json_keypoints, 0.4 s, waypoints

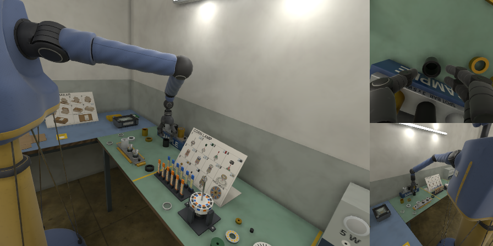R 519 -758 93, 0 -1 -100, 54 84 -1, 63, tips 0 -44 176, 15 42 178, -15 42 178. Base. Camera -833 -720 730, 93 -12 -36, -9 -99 10
{"arm": {"points": [519.1, -757.2, 212.7, 496.7, -793.2, 92.9, 541.6, -722.8, 92.4], "thumb": [0.0, -43.7, 176.3], "index": [15.2, 42.1, 177.9], "middle": [-15.2, 42.3, 177.8]}, "base": [0.0, 0.0, 0.000]}

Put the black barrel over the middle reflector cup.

{"arm": {"points": [518.1, -758.5, 181.2, 495.4, -794.6, 61.4, 540.5, -723.7, 60.9], "thumb": [0.0, -44.0, 176.3], "index": [15.2, 42.5, 178.0], "middle": [-15.2, 42.2, 177.9]}}
